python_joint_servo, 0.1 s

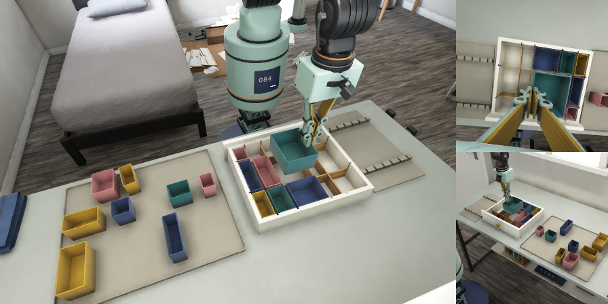R joints 8 32 127 -5 21 -2, 620 -96 169, 1 -3 -100, -3 -100 3, 2. Torso joints 150. Camera 1055 -462 713, -64 18 -75, 32 95 -5
arm.servo_j([0.145, 0.552, 2.211, -0.084, 0.369, -0.037])
arm.gripper.move(0.002)
torso.move(0.150)

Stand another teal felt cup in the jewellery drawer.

arm.servo_j([0.148, 0.558, 2.212, -0.047, 0.368, -0.073])
arm.gripper.move(0.000)
